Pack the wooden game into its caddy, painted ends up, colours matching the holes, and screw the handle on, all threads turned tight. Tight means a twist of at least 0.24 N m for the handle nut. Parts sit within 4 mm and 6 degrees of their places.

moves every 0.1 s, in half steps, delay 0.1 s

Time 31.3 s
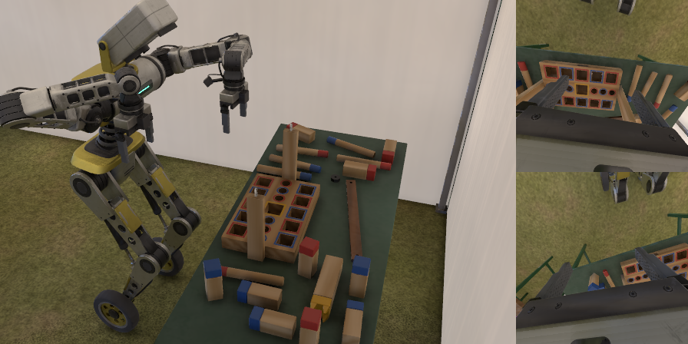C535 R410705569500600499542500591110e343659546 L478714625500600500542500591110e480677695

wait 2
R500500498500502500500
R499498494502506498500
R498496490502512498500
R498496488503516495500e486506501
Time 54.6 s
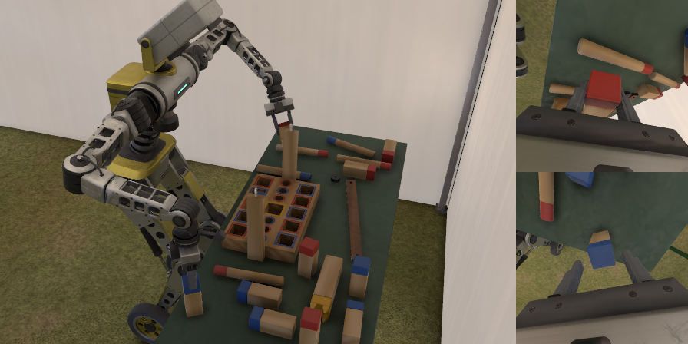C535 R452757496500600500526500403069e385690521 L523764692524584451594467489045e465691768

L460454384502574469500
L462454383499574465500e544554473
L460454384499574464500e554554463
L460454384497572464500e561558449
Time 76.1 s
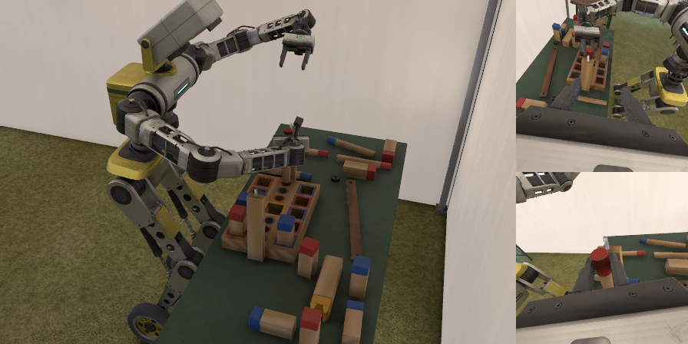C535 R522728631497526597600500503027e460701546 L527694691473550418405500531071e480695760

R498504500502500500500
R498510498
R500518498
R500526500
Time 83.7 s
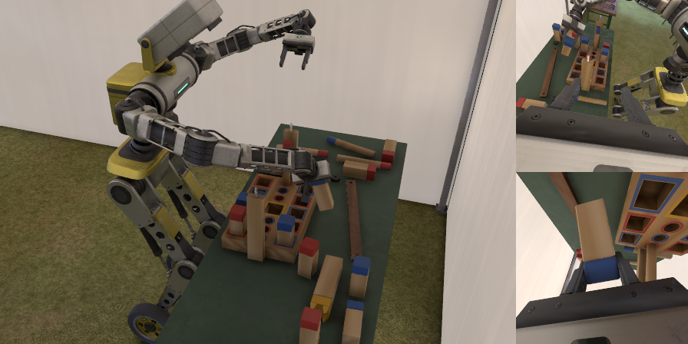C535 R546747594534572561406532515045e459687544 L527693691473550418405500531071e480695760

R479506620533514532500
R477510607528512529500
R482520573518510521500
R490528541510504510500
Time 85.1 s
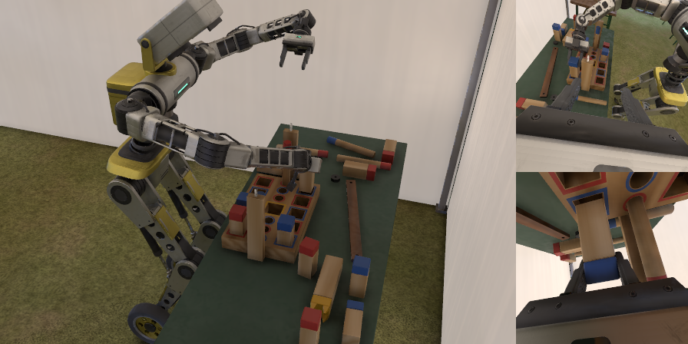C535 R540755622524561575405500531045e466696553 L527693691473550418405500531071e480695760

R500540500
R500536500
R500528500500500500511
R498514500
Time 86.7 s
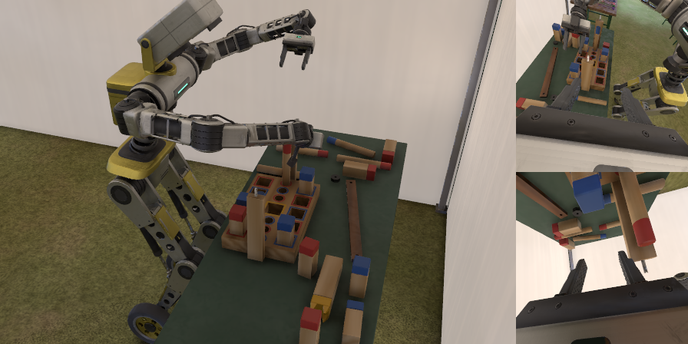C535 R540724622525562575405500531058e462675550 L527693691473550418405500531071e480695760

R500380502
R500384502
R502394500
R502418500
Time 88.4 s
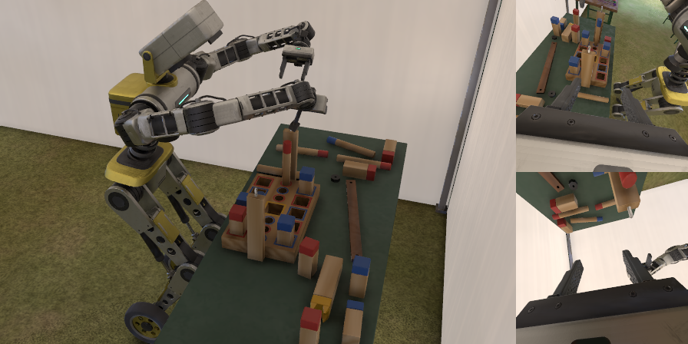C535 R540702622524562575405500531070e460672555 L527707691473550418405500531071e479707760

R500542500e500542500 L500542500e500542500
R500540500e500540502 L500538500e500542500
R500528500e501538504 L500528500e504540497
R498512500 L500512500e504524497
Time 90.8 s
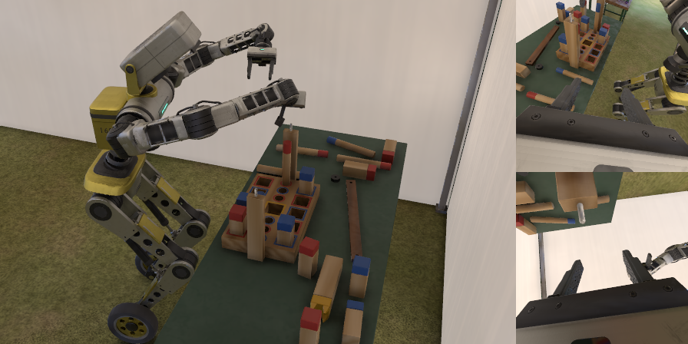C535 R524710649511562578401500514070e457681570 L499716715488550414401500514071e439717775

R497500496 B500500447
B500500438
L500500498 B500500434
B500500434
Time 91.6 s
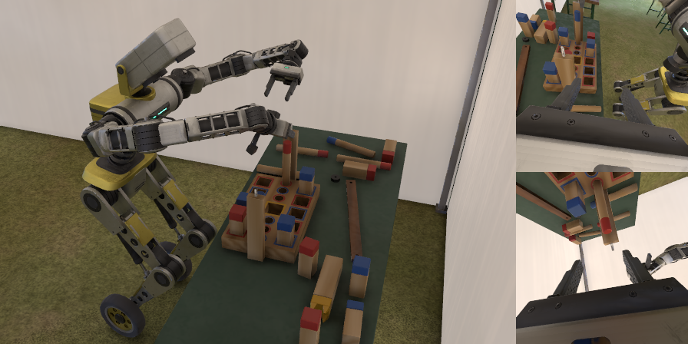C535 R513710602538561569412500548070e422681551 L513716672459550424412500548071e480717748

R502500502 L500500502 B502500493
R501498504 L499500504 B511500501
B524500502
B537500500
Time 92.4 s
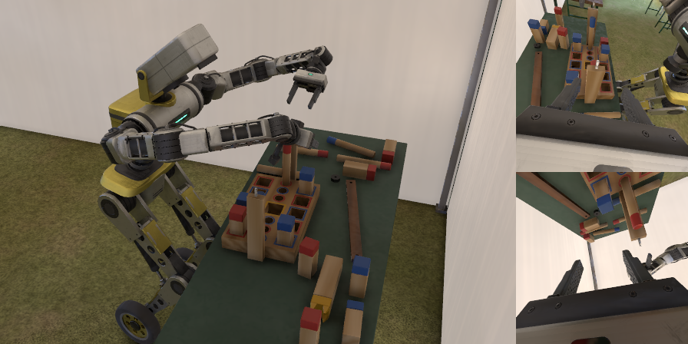C535 R538710587538562569413500549070e446681537 L538716657458550424413500548071e505717734

B556500500
B550500500
B541500500
B529500500
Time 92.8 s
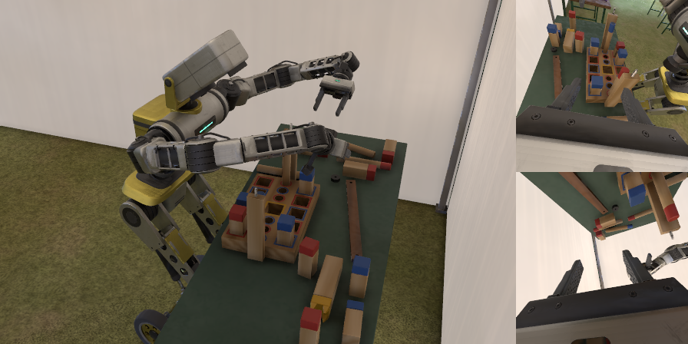C535 R556710577538562569413500549070e462681528 L557716647458550424413500549071e521717725

B516500500
B506500504
B506500517
B512500534
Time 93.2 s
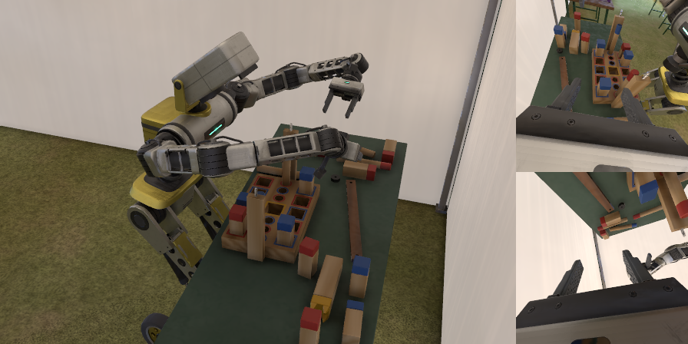C535 R562710575538562569412500548070e470681524 L562716645459550424412500548071e529717721

R504502501 L502502502 B519501548
B522501553
R500500502 L500500502 B520501548
B514500534
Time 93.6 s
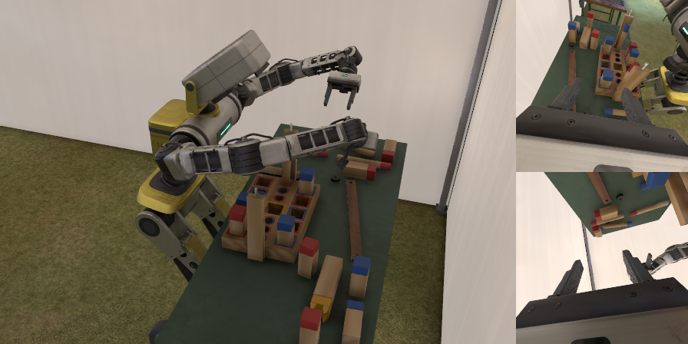C535 R576710590527562574406500535070e490681526 L566716660470550419406500534071e522717729

B506500515
R497498496 L499498496
hold
hold
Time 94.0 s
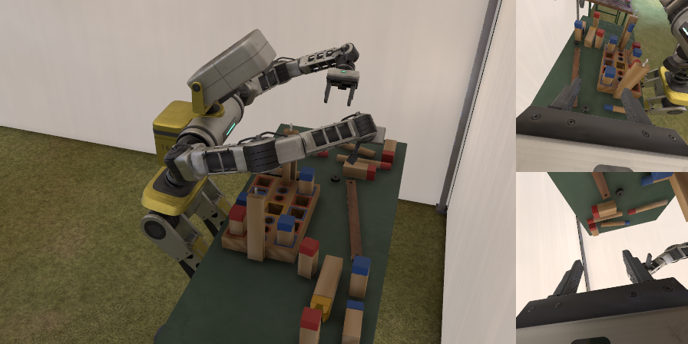C535 R579710595524562575405500531070e500681528 L566716664474550417405500530071e519717732

hold
L512520498515494511500
L523542493531486524500
L536566489546476536500
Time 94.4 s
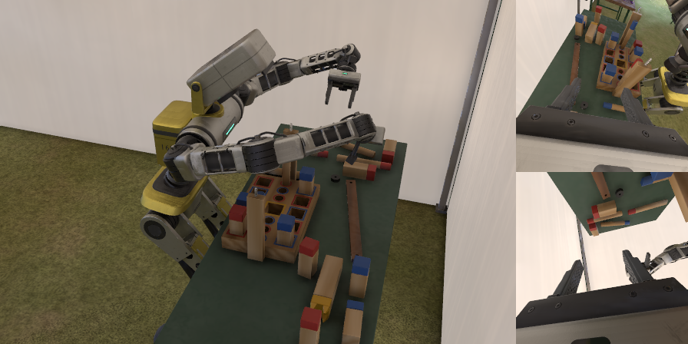C535 R579710595524562575405500531070e499681527 L569720663473557422404488525071e522718730

L544582487557468542500
L551588488565460540500
L553588487567454538500
L551588490567450531500
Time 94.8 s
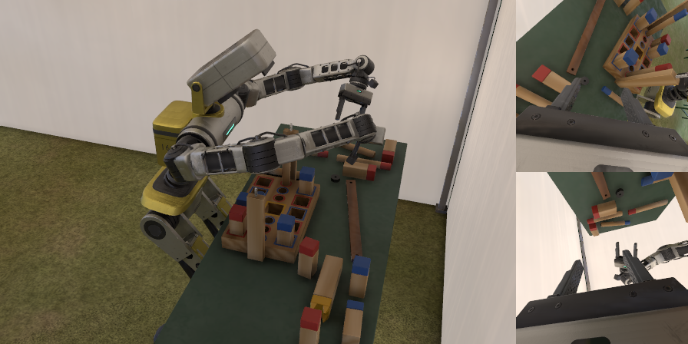C535 R579710595524562575405500531070e499681527 L579739660470579446412456483071e534719718

L551588490568448525500
L553586489567444519500
L553586489566442513500
L551584490564442505500
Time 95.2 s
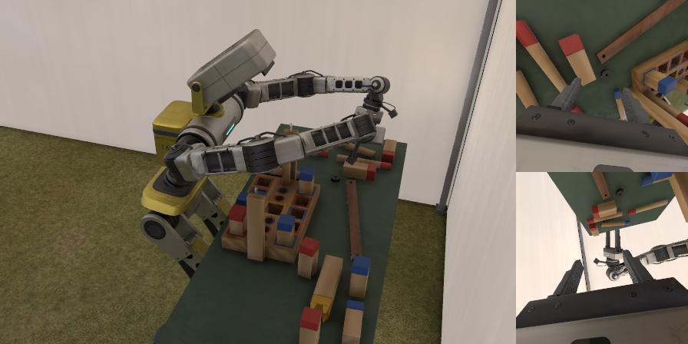C535 R579710595524562575405500531070e499681527 L589756658471593476434462435071e542719707

L549578492561444498500
L540560494548454494500
L527542494532468496500
L516522497516484497500
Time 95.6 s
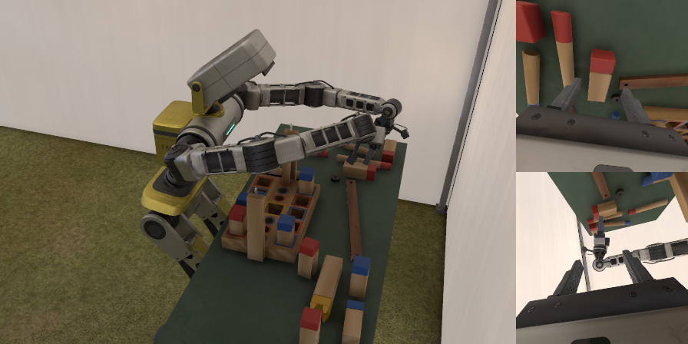C535 R579710595524562575405500531070e499681527 L599771657474597505465495406071e549720689

hold
hold
hold
L500522500
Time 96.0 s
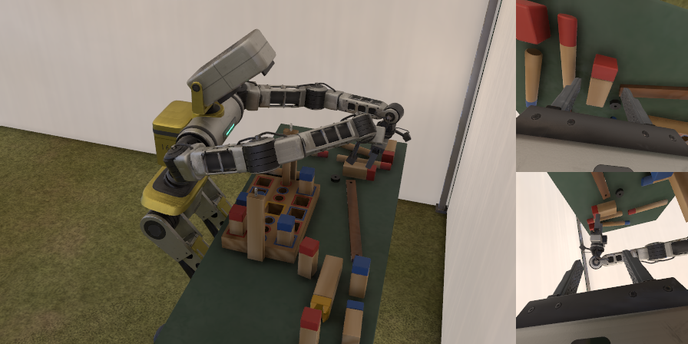C535 R579710595524562575405500531070e499681527 L600773656475597508469500405071e549720685

L498544500
L498556500
L500556500
L500548500
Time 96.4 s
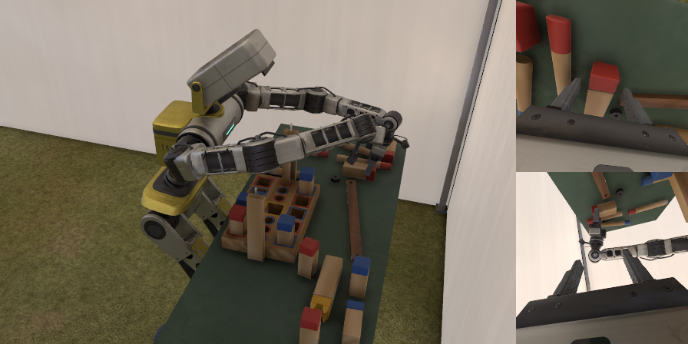C535 R579710595524562575405500531070e499681527 L600784656475597508469500405071e549725684

L500534500500500498461
L500518500
hold
hold
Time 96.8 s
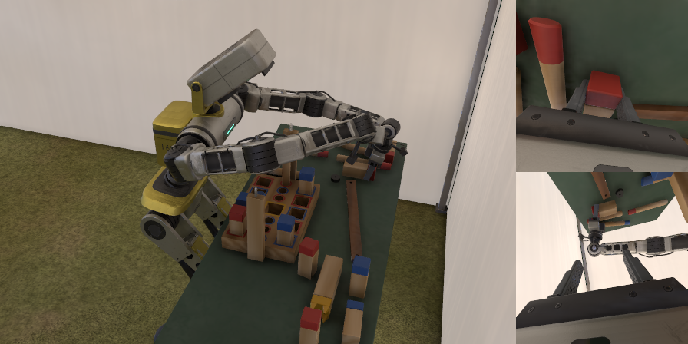C535 R579710595524562575405500531070e499681527 L600788656476597507469500405045e549727683

R499502496498500498500 L500496498500502500500
R491510475493496493500 L497476495500504502500
R480518449485490487500 L491450484499510504500
R469528416475484478500 L474438454495530513500
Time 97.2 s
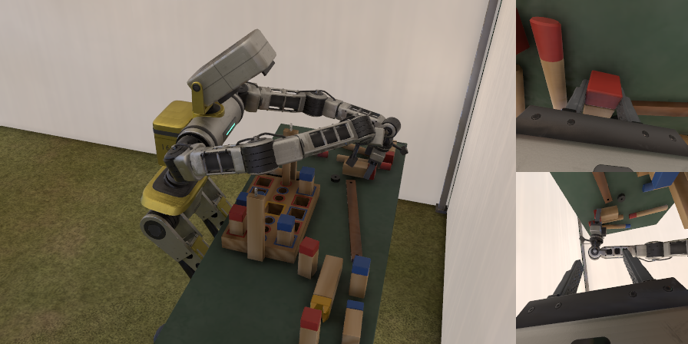C535 R578712591525564573404505528070e498681526 L599785656475596508467499406045e549726684

R461538396468480472500 L455440427490550522500
R456544384465478470500 L441440410485562529500e509470443
R456544384464474473500 L430438406480568533500e509460441
R456544384462472475500 L424438407476570535500e504450440
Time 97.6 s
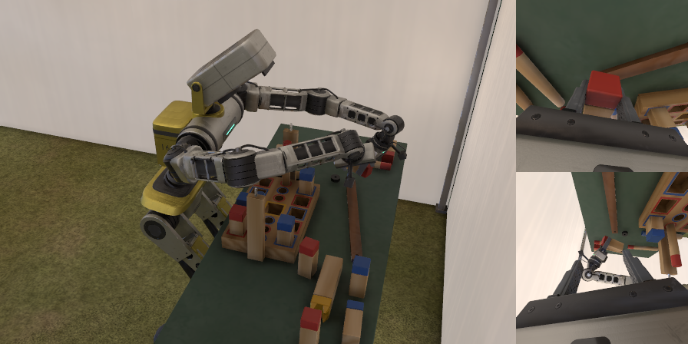C535 R568721565529576559406533505070e484682510 L587770636460591512430479432045e551718673

R456542382460472475500 L419438412473570538500e502452438
R456542380461472477500 L414434417469570539500
R454542383461470479500 L409432422464568542500e491438443
R456544382462470483500 L405434431460566545500e486430450
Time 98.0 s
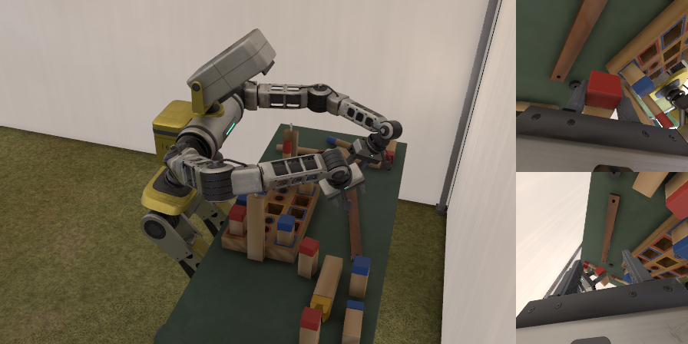C535 R558731538533585541415546473070e470686501 L568756618443580518418445484045e550706660

R456540382460470486500 L402430436456564544500e483434456
R456540384458468486500 L395432446454562544500e483446467
R454542383459466488500 L391434453450558547500e485458476
R456542382459466490500 L386440460447554549500e492478491
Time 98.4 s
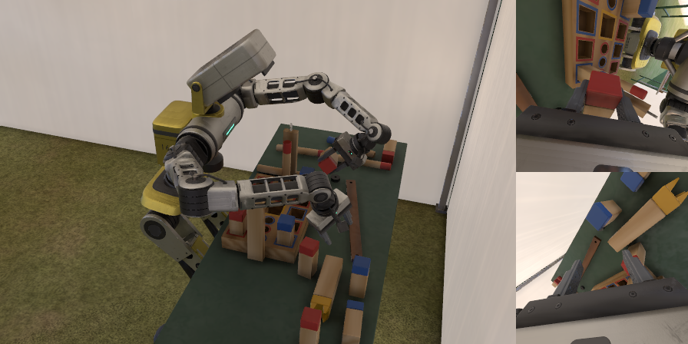C535 R549740512535591523431541440070e457692495 L545741605428566523447427543045e547694653

R456540382460466492500 L383450466445550550500e502504500
R456540382460466496500 L381480475443546550500e509530506
R454540383461466498500 L378510482441542551500e513552512
R457540386461466500500 L376530490439536551500e515572511
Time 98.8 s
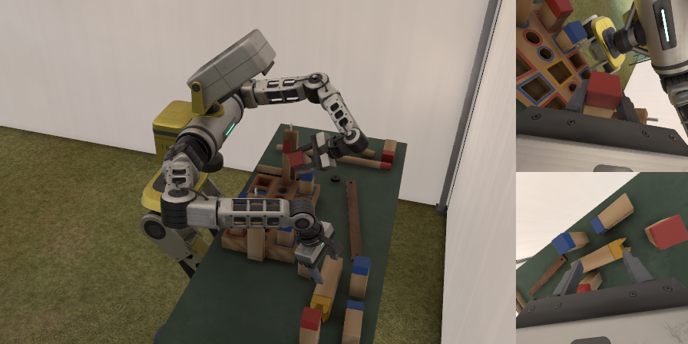C535 R539749486536593504452522415070e448698492 L518736599416547528496445583045e548699653

R460538392462470502500 L377540496438532549500e511584506
R469530416470476502500e477526496 L382544503442526544500e503590505
R477524445480484502500e483528497 L393546507447520539500e499588504
R488514472490492500500e492514500 L428546506463512528500e494572501
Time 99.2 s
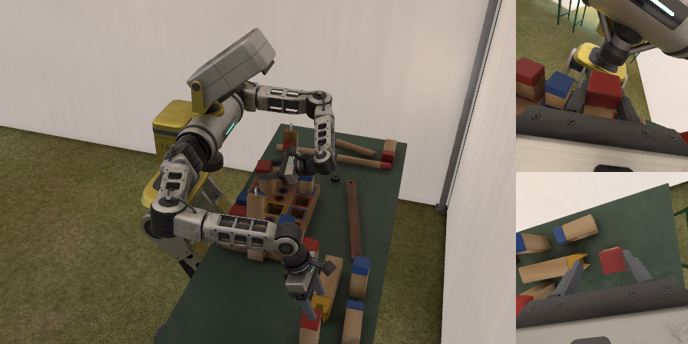C535 R532756468535593491468503405070e443701491 L495744599410532530526484595045e549713654

R498500492e498498500 L462542504481506516500e493546497
L484528501
L496510499498500500500
hold
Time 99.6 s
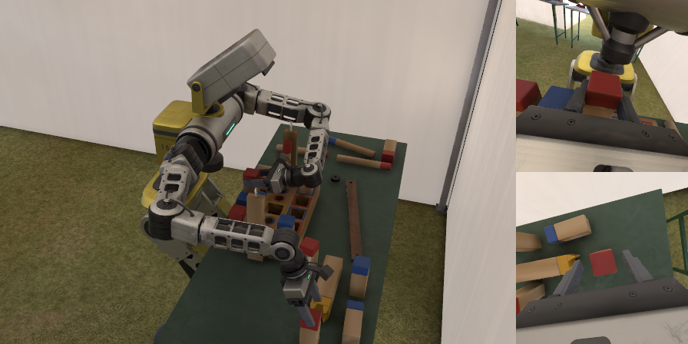C535 R531757466536593489470500405070e442703491 L487751600408526530531500595045e548724654

hold
R502514502 L500506500500498502500
R502528502 L502512502
R500536500 L502518502500500502500
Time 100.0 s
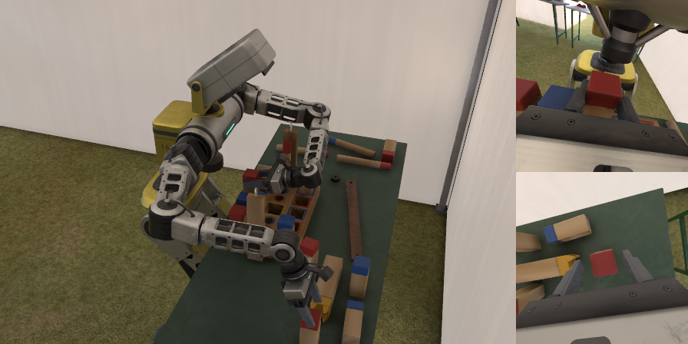C535 R531760466536593489470500405070e442703491 L488752600408525529530500595045e548725654

R500538500 L500522500
R500540500 L500532500
R500538500 L500540500
R500528500 L500536500
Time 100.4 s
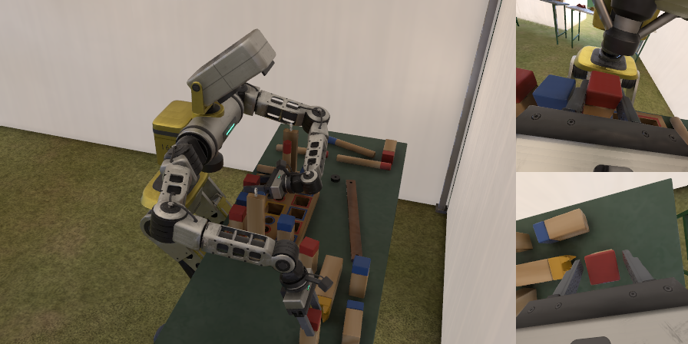C535 R532767466536593489470500405070e443705491 L488758600408525530531500595045e547728654

R500518500500500500462 L500530500500500500510
R500510500 L500516500500500500507
hold
hold
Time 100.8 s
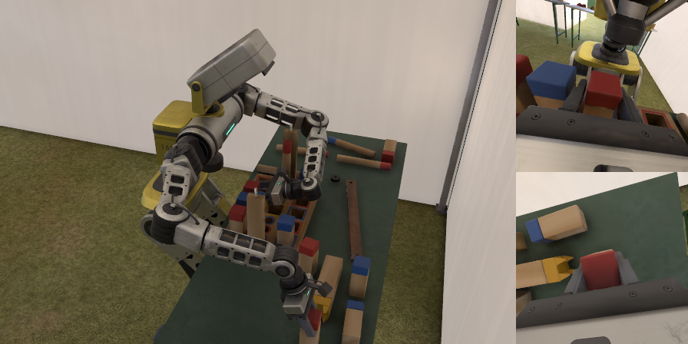C535 R532771466536593489470500405045e444706491 L488763600408525530531501595052e546731653

R500496502 L500496500
R502474508500498500500 L500474500
R507444517498496502500 L502448500502500498500e509466504
R516424548499488504500 L509430506505498495500e514446507
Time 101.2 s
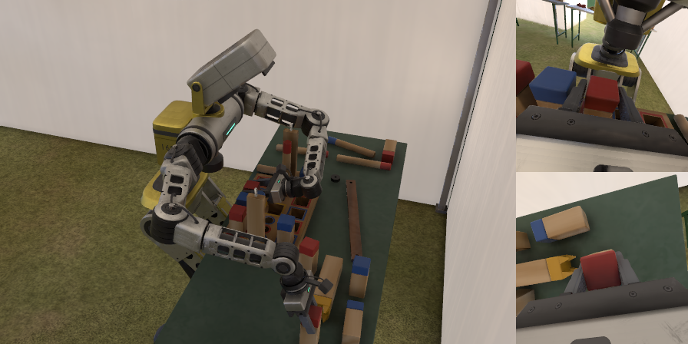C535 R532767467536593489471500404045e443705491 L488759600408525530531500595052e547730653

R524418581499480504500 L523422514512496489500
R529426604499474504500 L550426527528488476500
R529436615501472506500 L575436540540482465500
R524444620501470506500 L589442547547478458500
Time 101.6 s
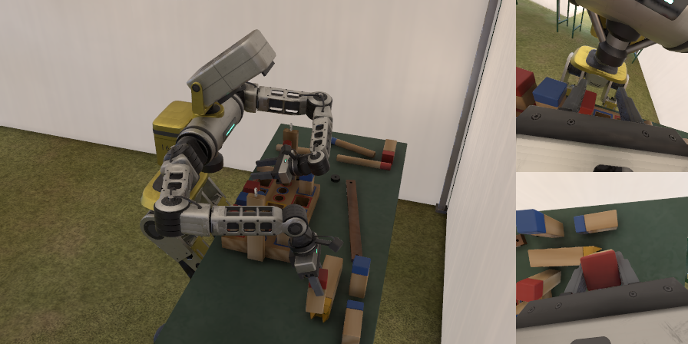C535 R537750486534594494487498401045e446701491 L496743604410533528523482596052e550716658

R520448622499470506500e537462511 L594442553550474455495e495402556
R517448623499468506500e540458514 L598448554550468455500e487408556
R513450626501468504500e542460518 L603460555550464453496e482422551
R507462627503466504500e542466518 L607476556549460451500e478436545
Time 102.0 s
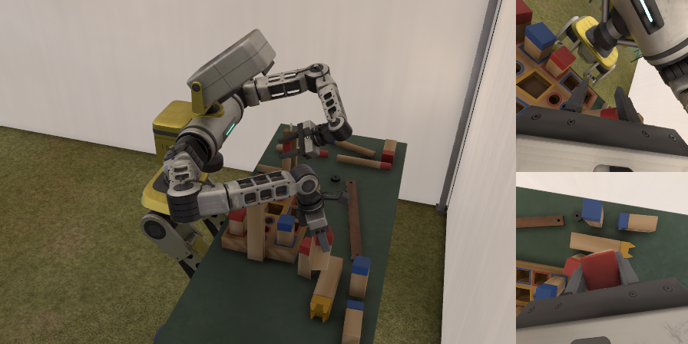C535 R542737517530595502514498401045e456691495 L520730618420555525484441579043e548691674

R500474631503466504500e545468522 L609492558547456452496e479450539
R496484633503466504500 L609522558544452453500e484468534
R490490635502464502500 L607546556542450455497e491484524
R482494634502462502500 L605560554538448458500
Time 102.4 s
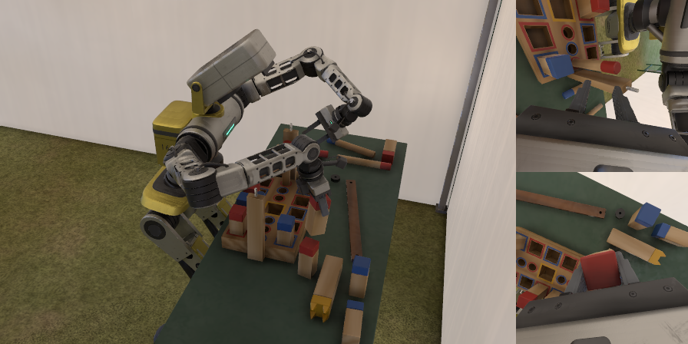C535 R541733543526596509536499407045e464685499 L541732629433571520443433547036e545684680

R476494633502464502500 L604564553534446456500
R471494632504464501500 L604566553530444457500
R465494629504464499500 L607564554527442460500
R458494629504464499500e546472546 L607566554523440461500
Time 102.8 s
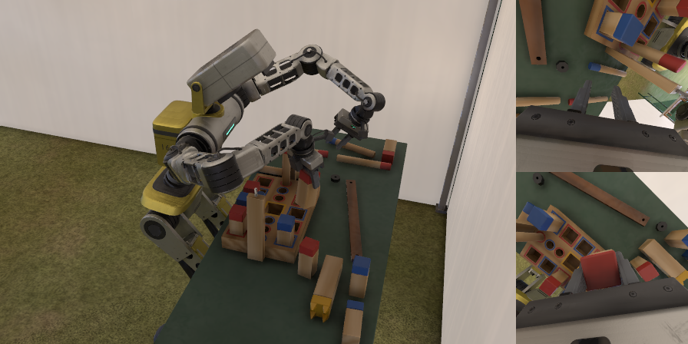C535 R534732576521596518564501423045e478679508 L567747642452586514412452494036e544685686

R452492628506466499500e545470552 L606566552521438461500e507530515
R447492625505466497500e546474554 L606564552517436462500e512546518
R445492621505466497500e545476560 L606564552515434462500e512554518
R438494618505466497500e542476565 L606564552511432465500e510550510
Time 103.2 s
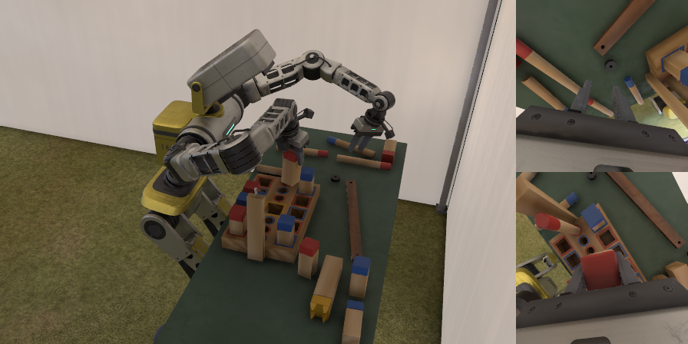C535 R522731603517595526582502442045e488673521 L590760654472596508419481445036e546694689

R437500613507468495500e538478570 L606564552505432466500
R442528595505474495500e538488566 L604562551502434467500
R450558577505478497500e538500566 L597558546500438471500
R458582564505482497500 L576546536500452478500
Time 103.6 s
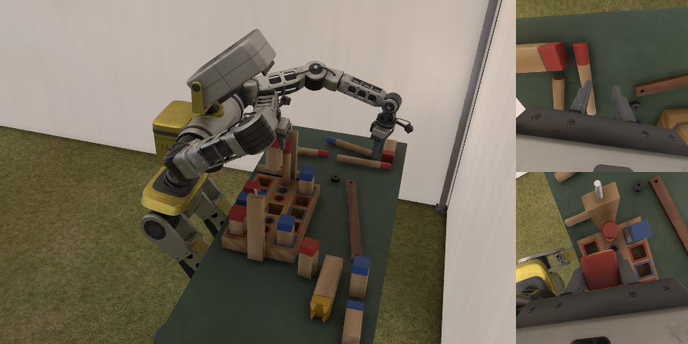C535 R509737625513594532592500461045e497670537 L612772666492600501454498411036e549704687

R464590552504484497500 L552534524499466484500
R475576536502490500500 L527518511498482490500
R489556516502496500500 L509508502
R497530505
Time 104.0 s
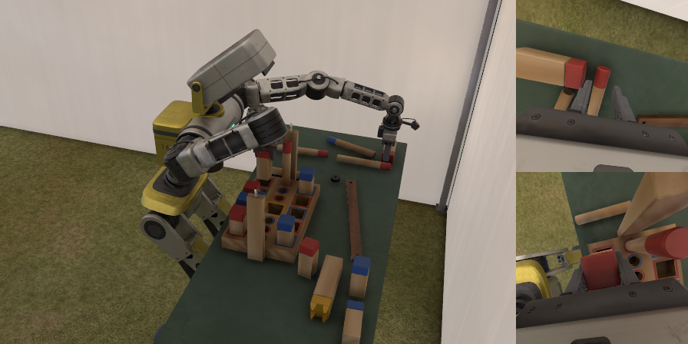C535 R503753633511593535595500469045e503672547 L619776669500600499469499405036e550708684

hold
hold
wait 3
R502498500
hold
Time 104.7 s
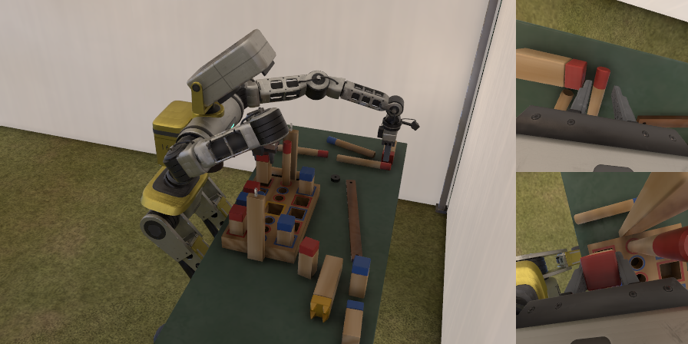C535 R502755633511593535595500469045e504673549 L619776669500600500469500405036e550708684

R502500500
hold
hold
R498502500 L502512502
R498506502 L502524502
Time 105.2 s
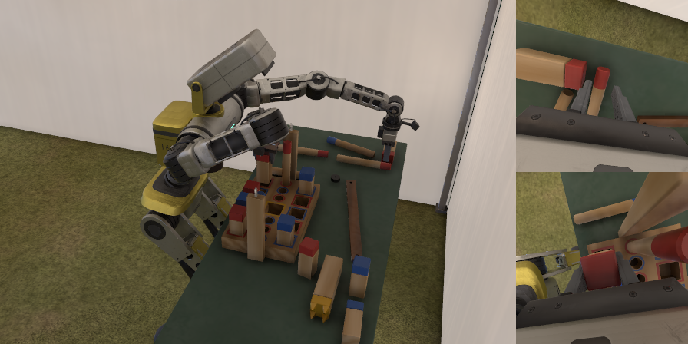C535 R503755633512593535595500469045e504673549 L619776669500600500469500405036e550708684

R498514502 L502532500
R498520500 L502534500
R498532498 L502536500
R500540500 L500534500
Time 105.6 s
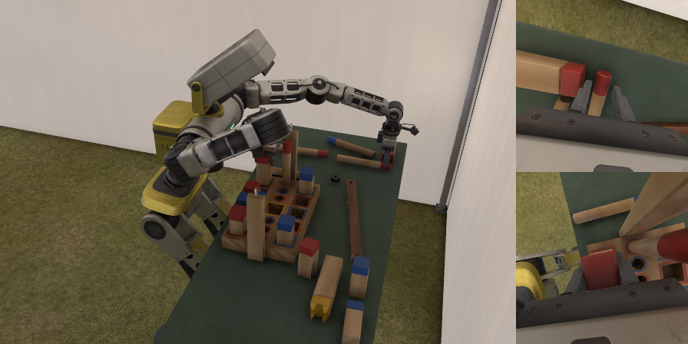C535 R502759633512593535595500469045e506675551 L620784670500600500469500405036e550714682

R500536500 L500526498
R500528500502500500510e506508511 L500516500502502500480
R500516500502500500507 L500506500
L500504500500500500500
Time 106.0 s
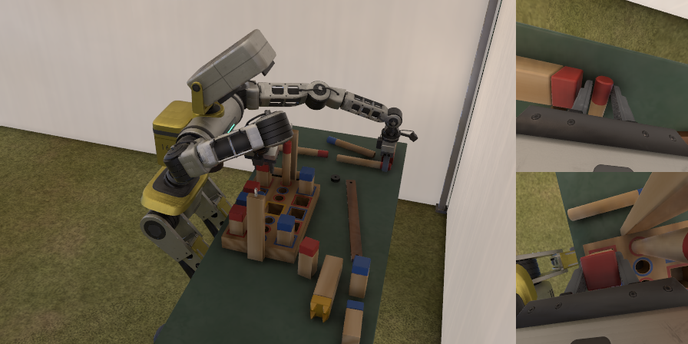C535 R503766633511593536595500469055e507677553 L620789669500600500468500405027e550716680

R500500500
R500494500 L500498500
R500470500 L500476500
R502440498 L498446500
